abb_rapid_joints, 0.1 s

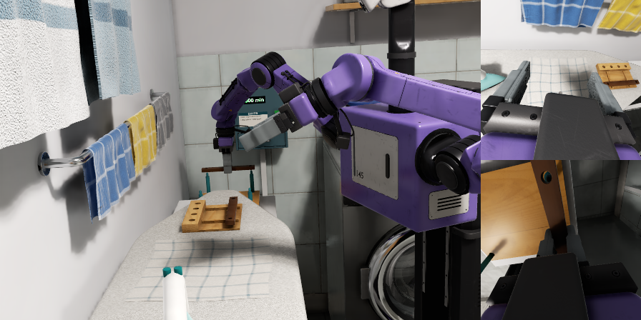R joints 144 37 -65 78 41 -68 -41, 265 -734 120, 1 0 -100, -38 -93 0, 21. L joints 162 73 51 124 -60 -53 32, 500 190 420, 72 -51 -47, -57 -82 0, 94. Torso joints 639. Base. Camera 852 1120 612, -32 -92 -23, -94 34 -7
T_ROB_R: MoveAbsJ [144.4,36.7,-64.8,77.6,41.2,-67.9,-40.5], vmax, fine, tool0;
T_ROB_R: g_MoveTo 20.9;
T_ROB_L: MoveAbsJ [162.0,73.2,51.3,123.7,-60.0,-53.4,32.2], vmax, fine, tool0;
T_ROB_L: g_MoveTo 94.0;
Set_torso [639.1];
Set_base [0.0,0.0,0.0];

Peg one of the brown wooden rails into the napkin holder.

T_ROB_R: MoveAbsJ [144.4,36.8,-64.7,78.5,41.0,-66.8,-41.2], vmax, fine, tool0;
T_ROB_R: g_MoveTo 0.0;
